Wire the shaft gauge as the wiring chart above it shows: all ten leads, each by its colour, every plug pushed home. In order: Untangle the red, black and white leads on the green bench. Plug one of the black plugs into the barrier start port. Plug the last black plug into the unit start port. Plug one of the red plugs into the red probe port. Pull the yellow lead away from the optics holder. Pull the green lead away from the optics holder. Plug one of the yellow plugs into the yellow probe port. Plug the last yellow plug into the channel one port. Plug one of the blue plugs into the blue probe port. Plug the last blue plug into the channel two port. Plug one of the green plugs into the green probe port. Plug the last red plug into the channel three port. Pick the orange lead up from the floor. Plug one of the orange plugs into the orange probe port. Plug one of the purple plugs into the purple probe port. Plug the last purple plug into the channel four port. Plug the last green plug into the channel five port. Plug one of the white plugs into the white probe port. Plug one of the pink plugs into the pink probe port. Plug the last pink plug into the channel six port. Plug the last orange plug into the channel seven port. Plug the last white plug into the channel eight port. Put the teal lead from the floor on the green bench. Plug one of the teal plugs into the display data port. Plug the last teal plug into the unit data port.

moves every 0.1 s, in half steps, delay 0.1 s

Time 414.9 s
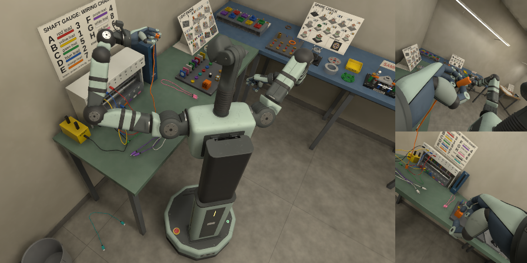C552 R598750533458591496421466550013t514521591i514558592m505537563r492534555e630665489 L476649479594514470470500405001t513471588i517453591m506462553r492464547e418699420

L503502535500490500500
L504502544500488500500
L500504553500484500500
L499506559500482500500
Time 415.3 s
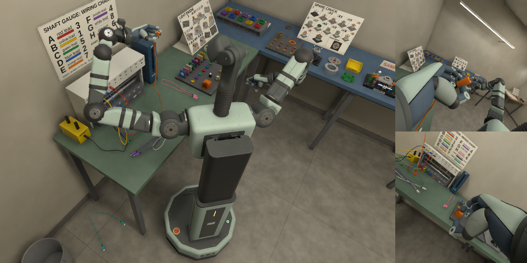C552 R598750533458591496421466550013t514521591i514558592m505537563r492534555e630665489 L476649488596514477477500403001t513471588i517453591m506462553r492464547e419696422

L490506559500480500500
L483508558500480502500e504486519
L474508552500480502500
L466510546500480500500
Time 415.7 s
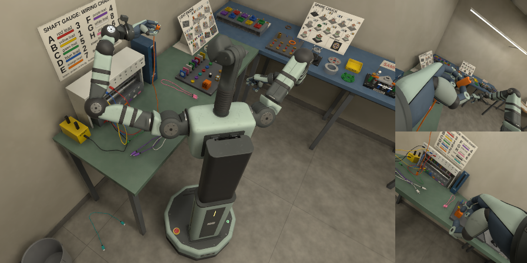C552 R598750533458591496421466550013t514521591i514558592m505537563r492534555e630665489 L474651501599514490490500400001t513471588i517453591m506462553r492464547e419693425

L460510539500480500500
L455512534500480500500
L451512533502480500500
L449512533502480500500
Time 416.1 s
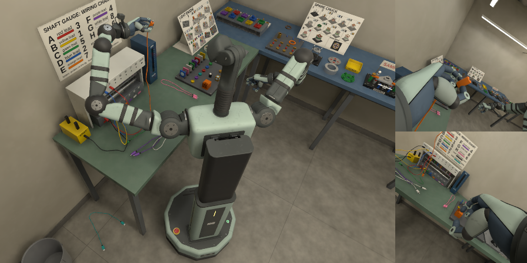C552 R598750533458591496421466550013t514521591i514558592m505537563r492534555e630665489 L466653509599514502503499400001t513471588i517453591m506462553r492464547e420692425

L448512535500480500500
L451512533500480500500
L453514534500480500500
L455512530500482500500t502494498i501506497
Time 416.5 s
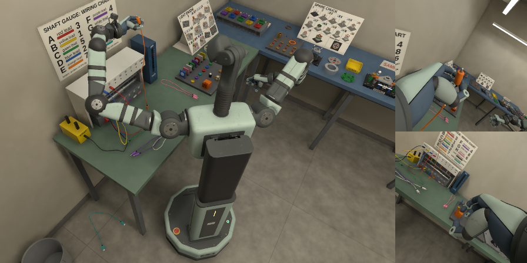C552 R598750533458591496421466550013t514521591i514558592m505537563r492534555e630665489 L454656518597514518518500402000t514466587i517458589m506462553r492464547e420692426

L460510527500484500500t502498501i500503500m500500499
L467508522500486502500t502497500
L474506517500488502500i501504499
L481502513500492500500t502494498i501506497
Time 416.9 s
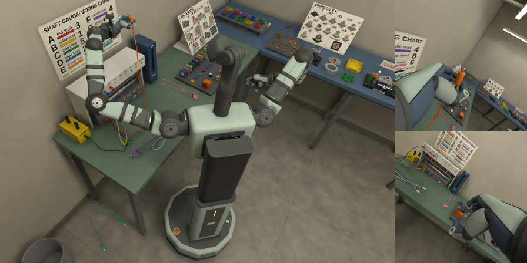C552 R598750533458591496421466550013t514521591i514558592m505537563r492534555e630665489 L445659524595514529529500404000t514466588i517458590m506462552r492464547e420691427

L491502504t502493497i501507496m500500501
L498500500t502491496i501508495
Lt501494498i501505497
hold
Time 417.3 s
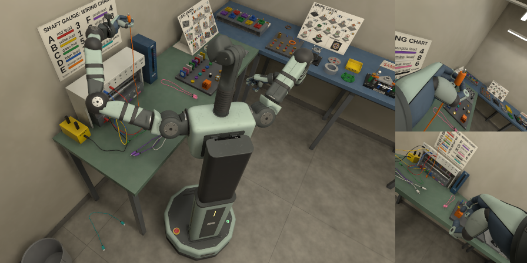C552 R598750533458591496421466550013t514521591i514558592m505537563r492534555e630665489 L443659526594514531531500405000t514466589i516458591m506462553r492464547e420691427

Li501506497
Li501506496
hold
L503496496t502494497
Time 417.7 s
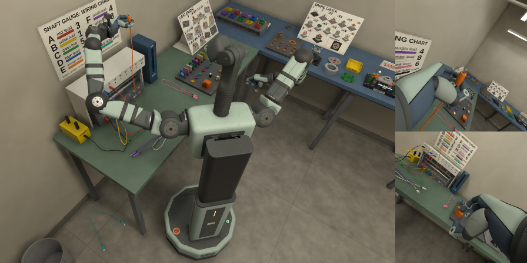C552 R598750533458591496421466550013t514521591i514558592m505537563r492534555e630665489 L443659526594514531531500405000t514466590i517459591m506462553r492464547e420691427

hold
hold
hold
hold
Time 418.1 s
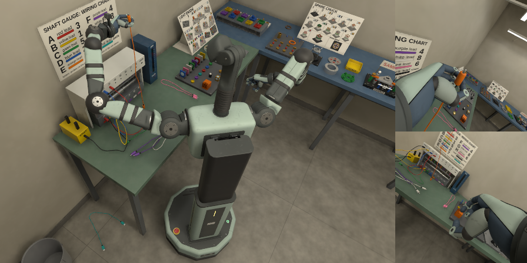C552 R598750533458591496421466550013t514521591i514558592m505537563r492534555e630665489 L443659526594514531531500405000t514466590i518459591m506462553r492464547e420691427

hold
hold
hold
hold
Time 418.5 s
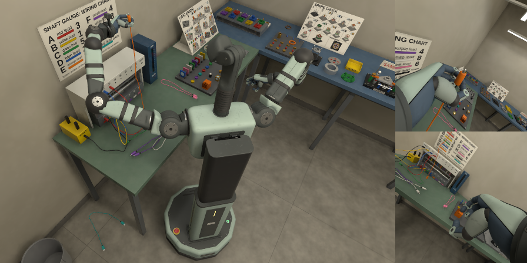C552 R598750533458591496421466550013t514521591i514558592m505537563r492534555e630665489 L443659526594514531531500405000t514466590i518459591m506462553r492464547e420691427

hold
hold
hold
hold
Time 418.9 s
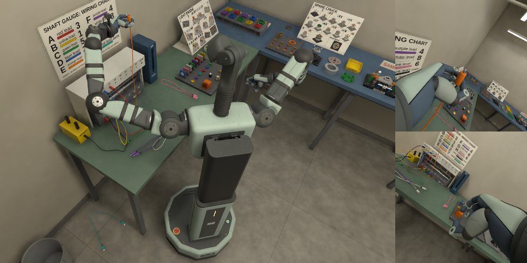C552 R598750533458591496421466550013t514521591i514558592m505537563r492534555e630665489 L443659526594514531531500405000t514466590i518459591m506462553r492464547e420691427

hold
hold
hold
hold
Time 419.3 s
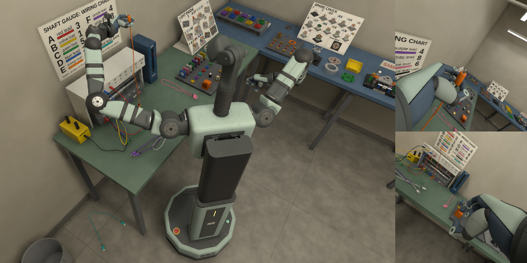C552 R598750533458591496421466550013t514521591i514558592m505537563r492534555e630665489 L443659526594514531531500405000t514466590i518459591m506462553r492464547e420691427

hold
hold
hold
hold
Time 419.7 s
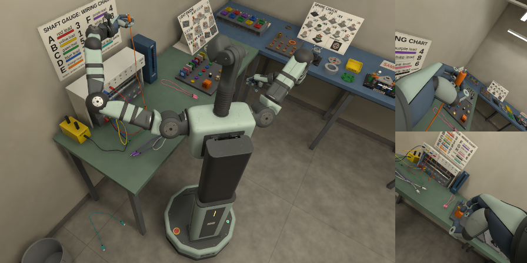C552 R598750533458591496421466550013t514521591i514558592m505537563r492534555e630665489 L443659526594514531531500405000t514466590i518459591m506462553r492464547e420691427

hold
hold
hold
hold
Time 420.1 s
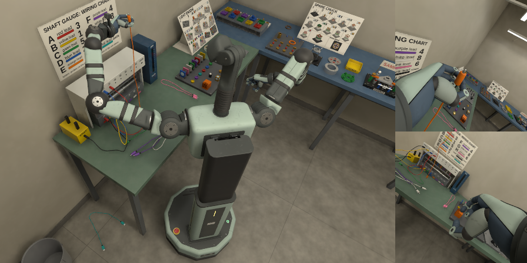C552 R598750533458591496421466550013t514521591i514558592m505537563r492534555e630665489 L443659526594514531531500405000t514466590i518459591m506462553r492464547e420691427

hold
hold
hold
hold
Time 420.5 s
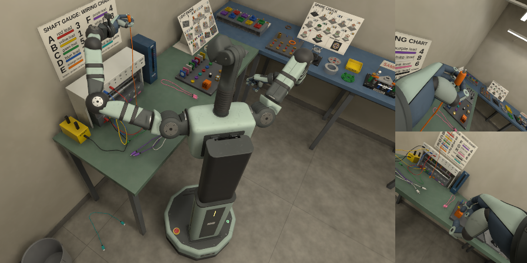C552 R598750533458591496421466550013t514521591i514558592m505537563r492534555e630665489 L443659526594514531531500405000t514466590i518459591m506462553r492464547e420691427

hold
hold
hold
hold
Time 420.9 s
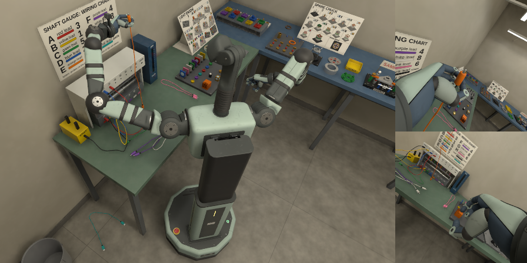C552 R598750533458591496421466550013t514521591i514558592m505537563r492534555e630665489 L443659526594514531531500405000t514466590i518459591m506462553r492464547e420691427

hold
hold
hold
hold
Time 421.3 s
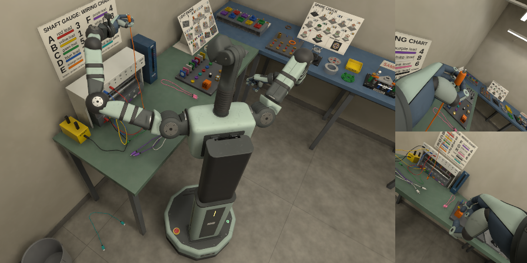C552 R598750533458591496421466550013t514521591i514558592m505537563r492534555e630665489 L443659526594514531531500405000t514466590i518459591m506462553r492464547e420691427

hold
hold
hold
hold
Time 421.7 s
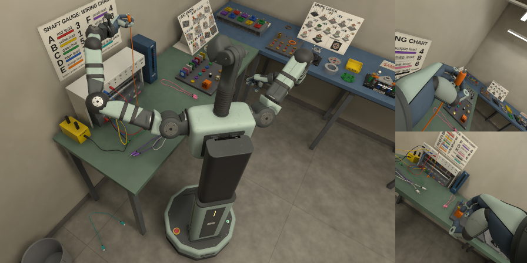C552 R598750533458591496421466550013t514521591i514558592m505537563r492534555e630665489 L443659526594514531531500405000t514466590i518459591m506462553r492464547e420691427

hold
hold
hold
hold
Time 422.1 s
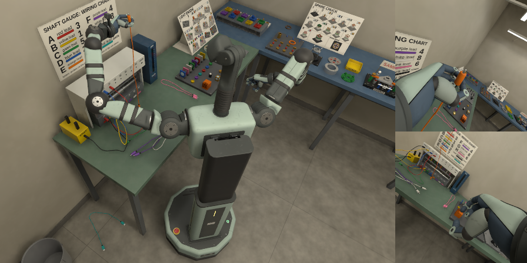C552 R598750533458591496421466550013t514521591i514558592m505537563r492534555e630665489 L443659526594514531531500405000t514466590i518459591m506462553r492464547e420691427

hold
hold
hold
hold
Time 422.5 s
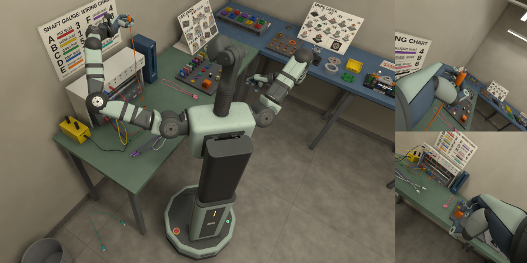C552 R598750533458591496421466550013t514521591i514558592m505537563r492534555e630665489 L443659526594514531531500405000t514466590i518459591m506462553r492464547e420691427

hold
hold
hold
hold
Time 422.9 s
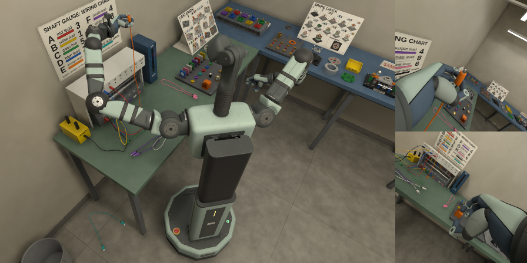C552 R598750533458591496421466550013t514521591i514558592m505537563r492534555e630665489 L443659526594514531531500405000t514466590i518459591m506462553r492464547e420691427

hold
hold
hold
hold
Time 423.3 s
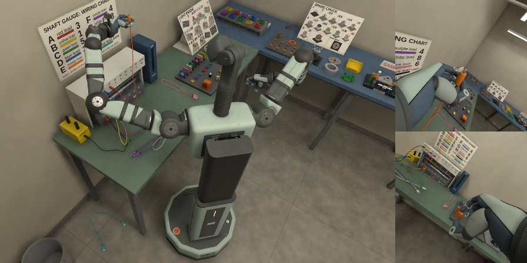C552 R598750533458591496421466550013t514521591i514558592m505537563r492534555e630665489 L443659526594514531531500405000t514466590i518459591m506462553r492464547e420691427

hold
hold
hold
hold
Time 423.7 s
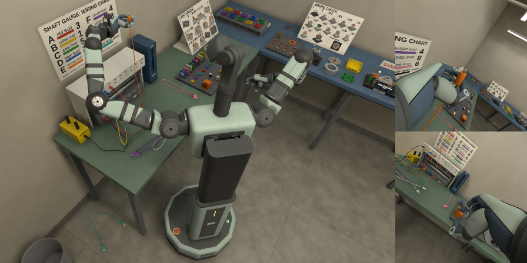C552 R598750533458591496421466550013t514521591i514558592m505537563r492534555e630665489 L443659526594514531531500405000t514466590i518459591m506462553r492464547e420691427

hold
hold
hold
hold
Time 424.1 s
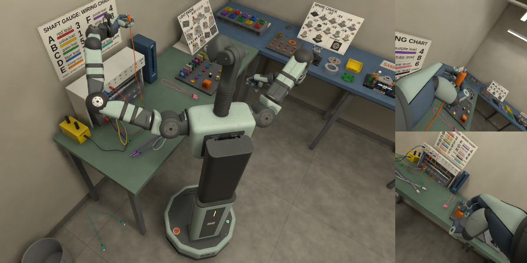C552 R598750533458591496421466550013t514521591i514558592m505537563r492534555e630665489 L443659526594514531531500405000t514466590i518459591m506462553r492464547e420691427

hold
hold
hold
hold
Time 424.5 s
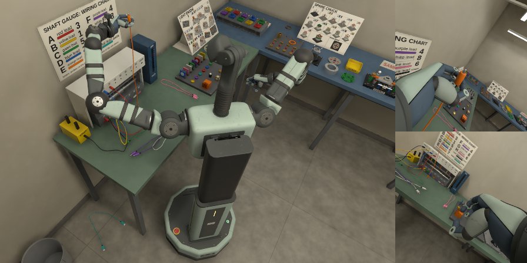C552 R598750533458591496421466550013t514521591i514558592m505537563r492534555e630665489 L443659526594514531531500405000t514466590i518459591m506462553r492464547e420691427

hold
hold
hold
hold
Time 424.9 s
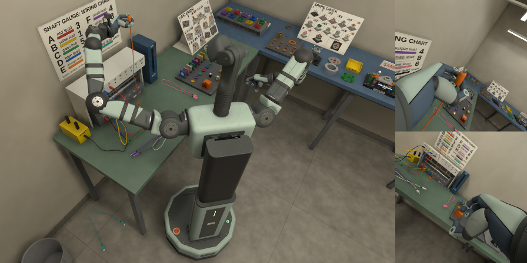C552 R598750533458591496421466550013t514521591i514558592m505537563r492534555e630665489 L443659526594514531531500405000t514466590i518459591m506462553r492464547e420691427

hold
hold
hold
hold
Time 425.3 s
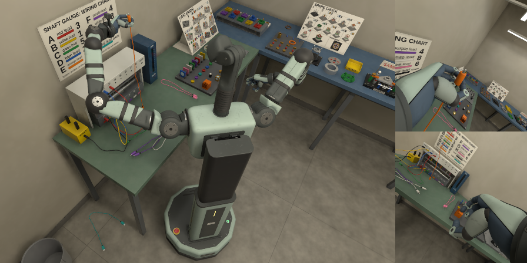C552 R598750533458591496421466550013t514521591i514558592m505537563r492534555e630665489 L443659526594514531531500405000t514466590i518459591m506462553r492464547e420691427

hold
hold
hold
hold
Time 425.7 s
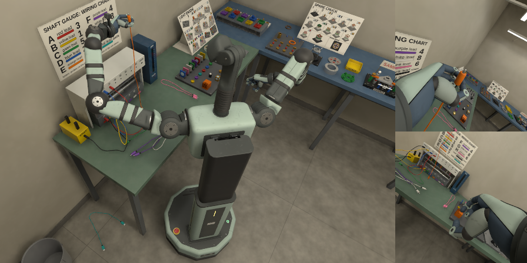C552 R598750533458591496421466550013t514521591i514558592m505537563r492534555e630665489 L443659526594514531531500405000t514466590i518459591m506462553r492464547e420691427

hold
L504504501500496500500
L507512505500494500500
L510520510500492500500
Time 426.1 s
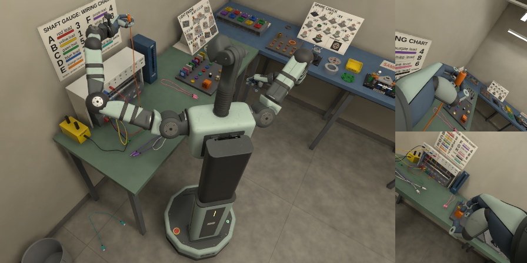C552 R598750533458591496421466550013t514521591i514558592m505537563r492534555e630665489 L443660527594514533533500406000t514466590i518459591m506462553r492464547e420692427

L513526517500490502500
L517536526500488502500
L522544535500488502500
L526552544500488502500
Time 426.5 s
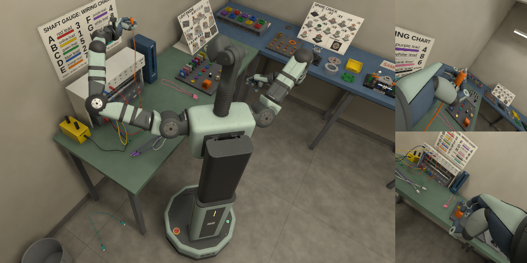C552 R598750533458591496421466550013t514521591i514558592m505537563r492534555e630665489 L446666532591514539540500408000t514466590i518459591m506462553r492464547e419695427

L529558550500488502500
L530562555500486502500
L530562557500486502500
L532562557500488502500
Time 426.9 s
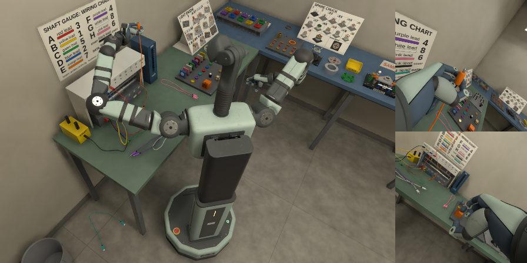C552 R598750533458591496421466550013t514521591i514558592m505537563r492534555e630665489 L450677542587516546547500412000t514466590i518459591m506462553r492464547e419695430

L534564556500490502500
L536566554499492504500
L539566552497496504500
L543568553497502506500
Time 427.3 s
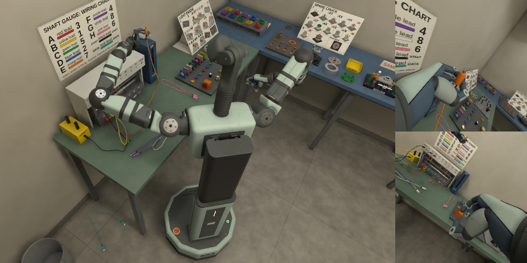C552 R598750533458591496421466550013t514521591i514558592m505537563r492534555e630665489 L458692556583518552553500415000t514466590i518459591m506462553r492464547e420694441

L547570552497504506500e516508564
L549572550497506506500
L550572544497508507500
L553570533497512507500
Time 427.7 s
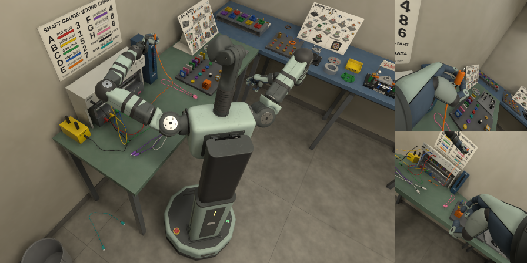C552 R598750533458591496421466550013t514521591i514558592m505537563r492534555e630665489 L467707567584523549550500414000t514466590i518459591m506462553r492464547e424696454

L555570521497516507500
L560570506497520507500
L563570492497524507500
L567572482498526510500
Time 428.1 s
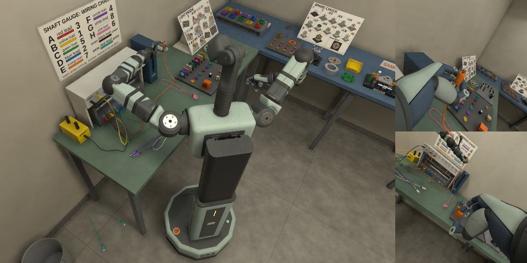C552 R598750533458591496421466550013t514521591i514558592m505537563r492534555e630665489 L478721571587528539541500409000t514466590i518459591m506462553r492464547e427698461

L567572480498528510500
L566570476498530510500
L562570475498530510500
L559574471498530512500
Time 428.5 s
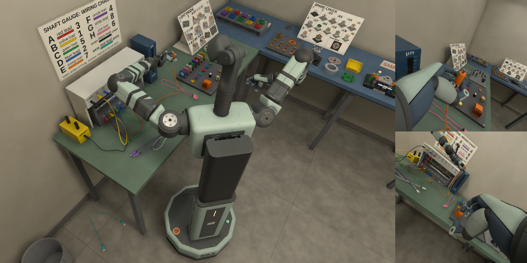C552 R598750533458591496421465550013t514521591i514558592m505537563r492534555e630665489 L493738567591536518520500402000t514466590i518459591m506462553r492464547e431703470

L556576466498532512500
L552576463499534514500
L550578461501534515500
L549576459501534515500t502493497i500506496
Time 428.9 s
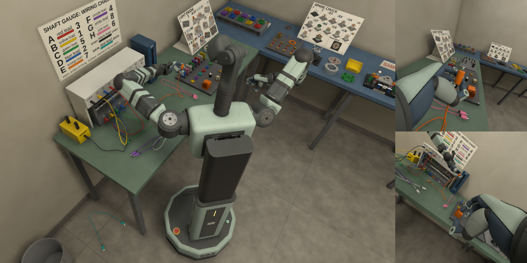C552 R598750533458591496421466550013t514521591i514558592m505537563r492534555e630665489 L504752561590544499499500400000t514466590i518459591m506462553r492464547e435706475

L549578459501534515500t502491496i500508495
L547576460503534515500t502491495i501509494
L543578459505532515500t502494497i501506496e533534531
L534576460507530516500
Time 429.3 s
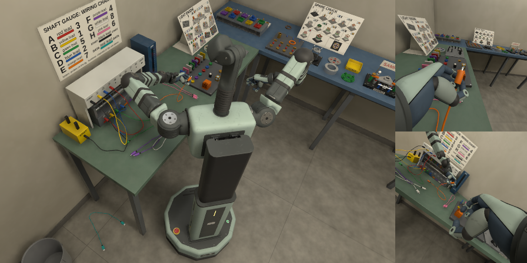C552 R598750533458591496421465550013t514521591i514558592m505537563r492534555e630665489 L514769553582553479475500403000t513466590i516458591m506462553r492464547e441711482

L528574461507528518500
L519572463509526518500
L513572464509522518500t502493497i500506496
L509572465511520518500
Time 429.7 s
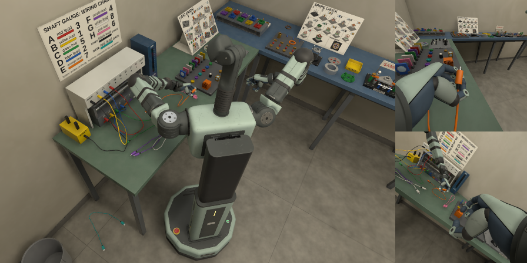C552 R598750533458591496421465550013t514521591i514558592m505537563r492534555e630665489 L520785545569564466456500410000t514466590i518459591m506462553r492464547e447716487

L509570465511520518500
L508564471511518516500t503492496i502508494
L505554476511514514500t503490495i502510493
L503544482510510512500t503489494i502511492
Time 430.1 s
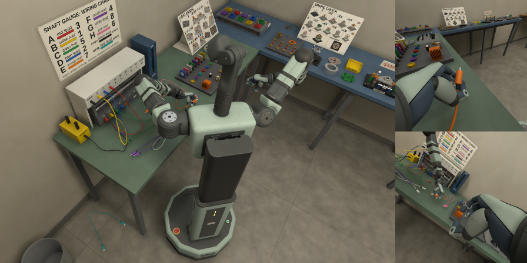C552 R598750533458591496421465550013t514521591i514558592m505537563r492534555e630665489 L522800538555574462444500417000t513466590i516458591m506462553r492464547e453719490

L502534488508506510500t504487493i503512491
L500524492505504507500t504487492i503513490
L499516494503502505500t504486491i503514489
Li503513490
